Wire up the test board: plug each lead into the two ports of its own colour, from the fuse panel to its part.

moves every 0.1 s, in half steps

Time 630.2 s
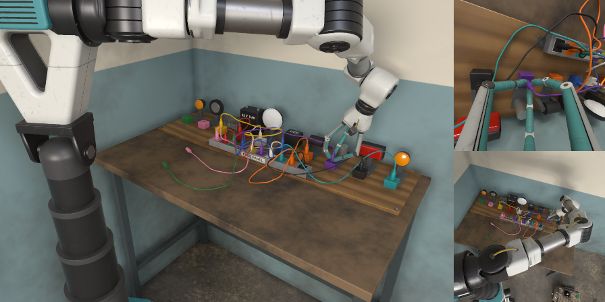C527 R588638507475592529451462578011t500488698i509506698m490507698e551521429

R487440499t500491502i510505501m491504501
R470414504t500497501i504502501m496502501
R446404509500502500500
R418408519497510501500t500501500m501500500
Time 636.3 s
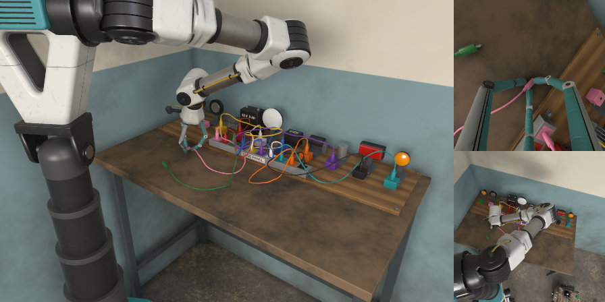C527 R463648547483594528549483586019t500485700i515509700m487507699e537540471

hold
R497504497500500500500t500503500i499500500m502499500
R499504497504500502500t500505500i499499499m504498500
R500504496507500503500t500505500i498499499
Rt500501500m501500500
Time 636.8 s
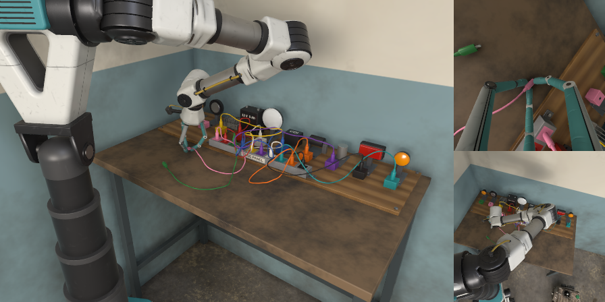C527 R463648547482594530549482585014t500489700i515509699m489506700e537540470

Rt500505498i491494497m507496497
R501504498502500501500t500507497i488492496m510494496
R501500498t500509497i487491496m511493496
R501484494i486491495m512493495
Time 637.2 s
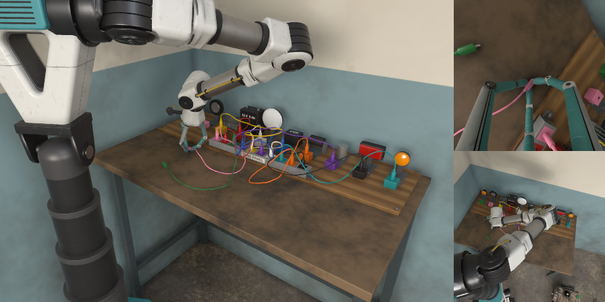C527 R463648547481593532549481585011t500490699i514508699m491505699e538541469

R501466492t500510496i484491495m513493495
R501444492t500511496i483491494m514492494
R501432492t500507498i488493496m508497497
R501446494t500506498e514468487
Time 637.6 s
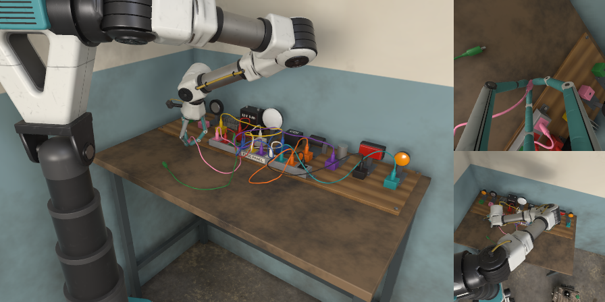C527 R464641545481593532549481585008t500492698i512507699m492504698e540538467

R499466493
R499486497
hold
hold
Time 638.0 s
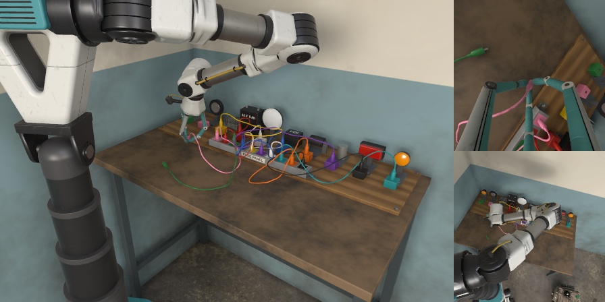C527 R464638545481593531549481585008t500492698i512507699m492504698e540535466

R491478507498492495500t500508497i486491494m511496496
R484458517498482490500t500513495i480487491m517493493
R478442530497470486500t500514495i479486491m518492493
R478438536497462481500t500513495i479486490m518492492
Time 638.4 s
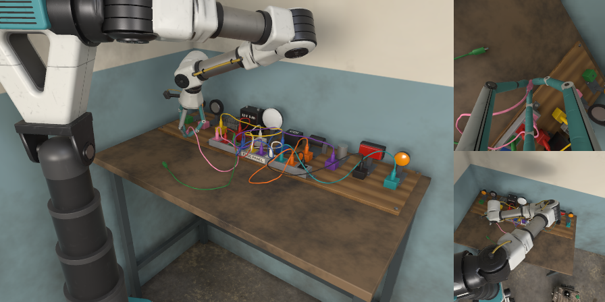C527 R462632548483594529540480590007t500492698i512507699m493504698e539533470

R482440542496458479500
R483444545495458476500e470452565
R488446549495458476500m517493493e469450563
R491450551495456476500e464450563
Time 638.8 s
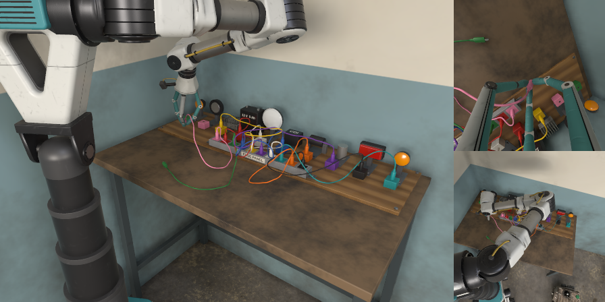C527 R461625554487596524519479596007t500492698i512507699m493504698e535526480

R496452555495456476500
R499456558495456476500
R501462559495456476500
R504466561494456478500
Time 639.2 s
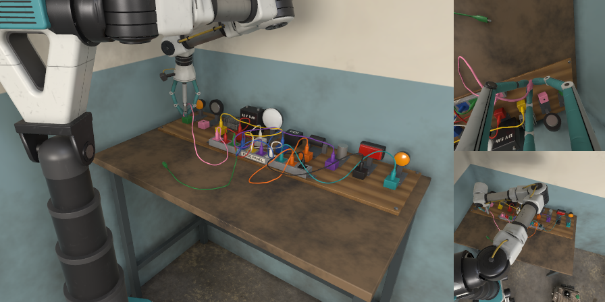C527 R461619563495598519493480598007t500493698i512507699m493504698e528519489

R506470561496458479500
R511472561497458477500
R514476563497458477500
R517480562497456477500e455474544
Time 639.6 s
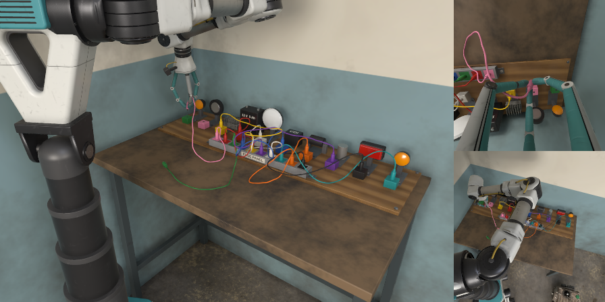C527 R464614574503599516465486593007t500493698i512507699m493504698e522515497

R518484560497456477500e457480540
R520488559497456477500t500514495i479488491m518490492e458484536
R521494557495456476500e458492536
R522498555495456476500
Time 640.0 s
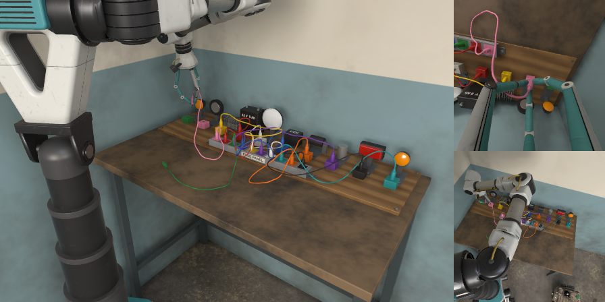C527 R468613583511598516443494582006t500493698i512507699m493504698e515512503

R521500553497456477500
R521504548497458477500
R520510544497458477500
R520514539497458477500
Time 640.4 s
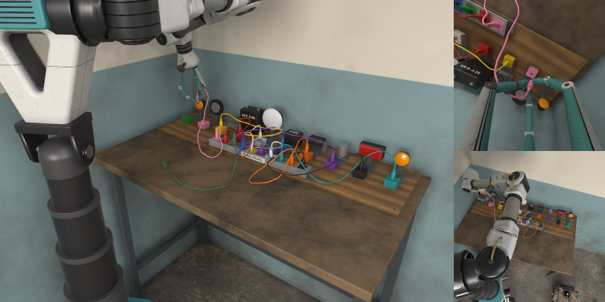C527 R472614591520597517425503566006t500493698i512507699m493504698e508512508

R518520534497456477500
R516524529497458477500
R510532522499468482500
R509536515498480488500e479520513
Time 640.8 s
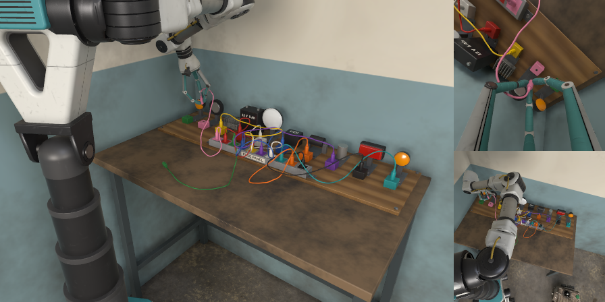C527 R475619596526594520414514549006t500493698i512507699m493504698e504514511

R505528509
hold
hold
hold
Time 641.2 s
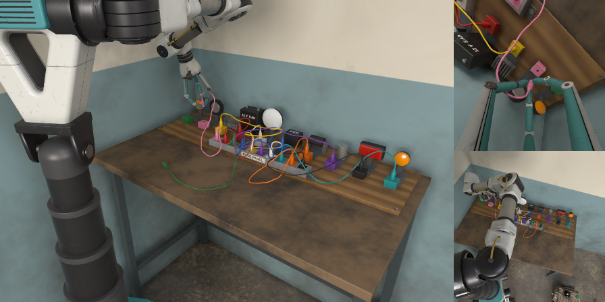C527 R476622597527594521413515547006t500493698i512507699m493504698e502516511

hold
R497518497496500505500t500513495i481488492m516491493
R496538494492500508500t500511496i482489493m515492494
R496554494490500513500i483490493m514493494
R498556495488500512500t500510497m513493495
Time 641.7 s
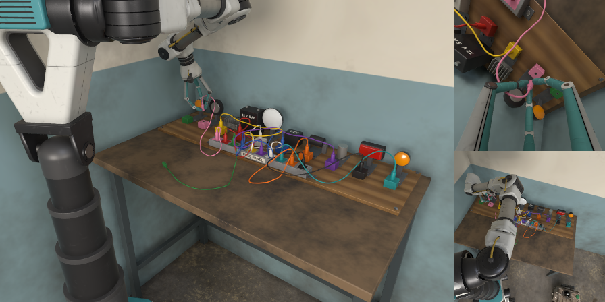C527 R476625597525595518413514546007t500493698i512507699m493504698e502519512

R499548497492500509500i484490494
R498540499495500507500i484491494m512493495
R497528501
R498520504
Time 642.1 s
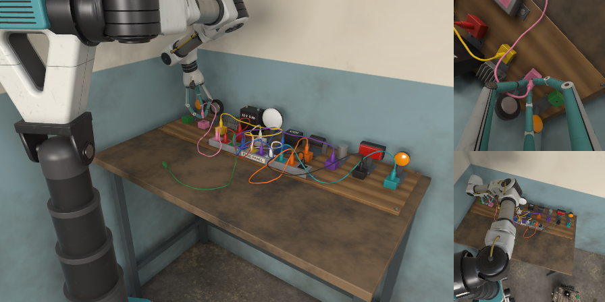C527 R475633596520597514412511546007t500492698i512507699m493504698e500524512

R500512504
R500510504
R497508501
R496506498
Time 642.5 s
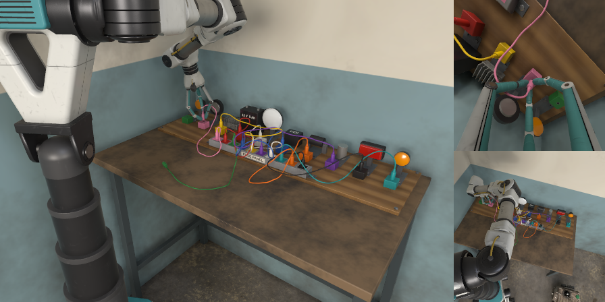C527 R476636597519597514412511546007t500493698i512508699m493504698e499526513

R498504495
R501506494m513493495e497500503
R501506498t500512496i482489493m515492494
R499506502t500513495i480487492m517491493
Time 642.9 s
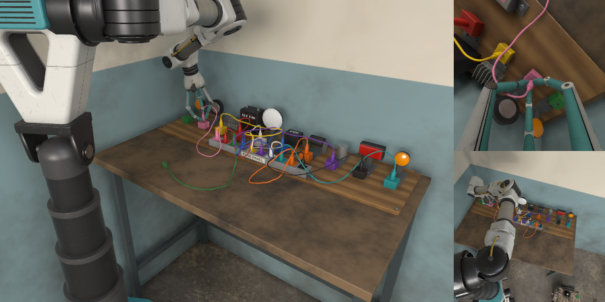C527 R476637597519597514412511546007t500492698i511508699m492503698e499525513

R496506500t500514494i480487491m518491492
R495508496
R499508493
R501510494
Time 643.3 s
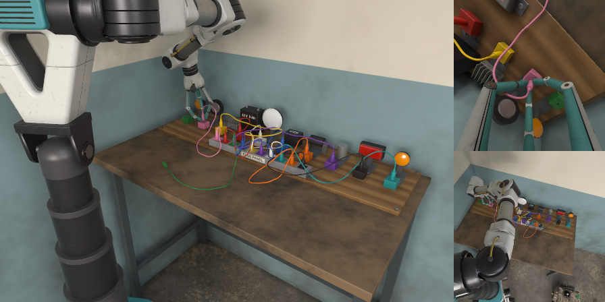C527 R475637597519597514412511546006t500493698i511507699m492503698e498525513

R502510496
R500510500
R498510499
R497510497
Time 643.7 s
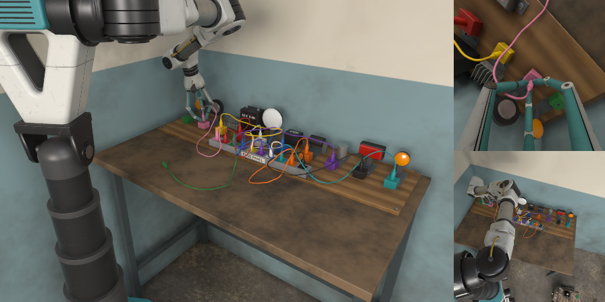C527 R476637597519597514412511546006t500493698i511508699m492503698e498526513

hold
hold
hold
R497504497t500513496i482488492m516492493
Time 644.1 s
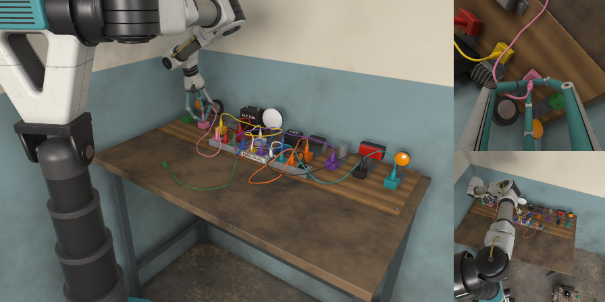C527 R475638597519597514412511546006t500493698i511507699m492502698e498526513

R494498498t500512496i483489493m515493494
R493496497t500507498i487491495m511496496
Rt500499500i496496498m502501500
R492496494t500494501i501500500m496504501
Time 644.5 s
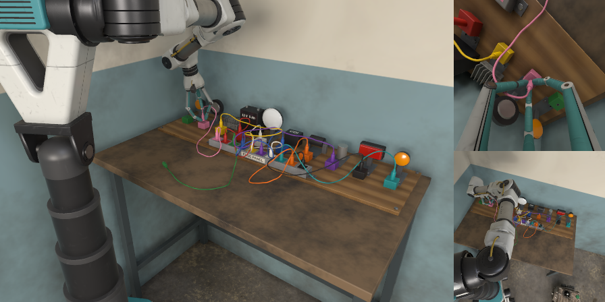C527 R475637597519597514412511546007t500492698i511507699m492502698e498526513

R492494494t500494502i502500501m495505502
Rt500495501m496505501
hold
Rt500500499m500501500
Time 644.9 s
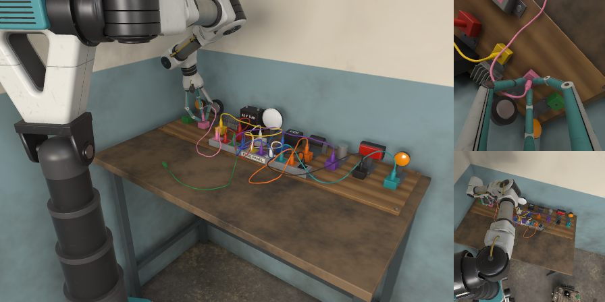C527 R474637597519597514412511546018t500485700i513507700m487508699e498525513

Rt500501500m500499500
hold
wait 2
R500488500495506507500
R502480501491512516500
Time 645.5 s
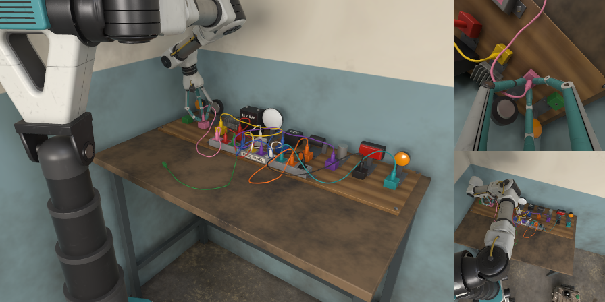C527 R474637597519597513412511546017t500485700i513507700m487507699e499525513

R504474502488518523500
R506472502485520524500
R504472500484520526500
R504472502485520524500
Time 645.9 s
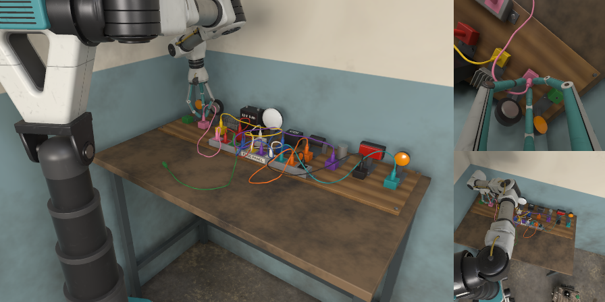C527 R475633597506600504417503555017t500485700i513507700m487507699e499525513

R501478498489514519500
hold
hold
hold
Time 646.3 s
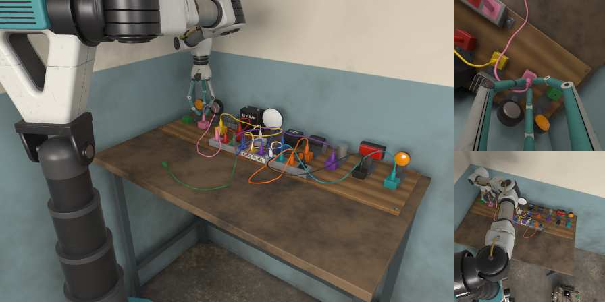C527 R475631597499600500419499559017t500485700i513507700m487507699e499526513

hold
R502498501
R504498502t500503500i496498499m502499500
R504498502t500505500i494497499m504498500
Rt500505500m504498500
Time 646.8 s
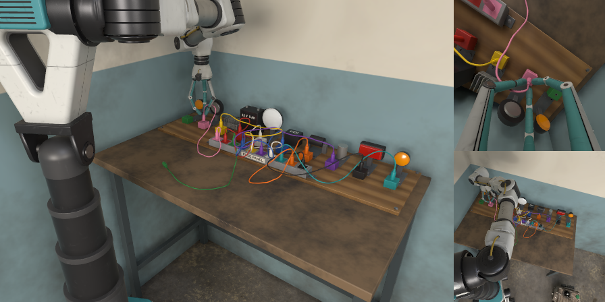C527 R475631597499600500419499559011t500488700i510506699m489506699e498526513

Rt500505500i496498500m504498500
Rt500505500i497498500m504498500
Rt500505500i496498500m504498500
Rt500500499i500500501m500500499
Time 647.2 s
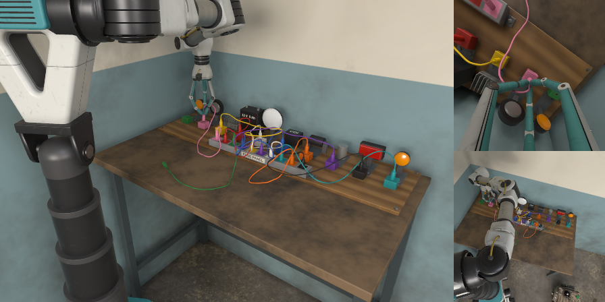C527 R476631597499600500419499559003t500493700i506504700m492505700e498526513

Rt500506498i494497498m507496498
Rt500510496i489493495m512493495
Rt500513496i485491493m516491494
hold
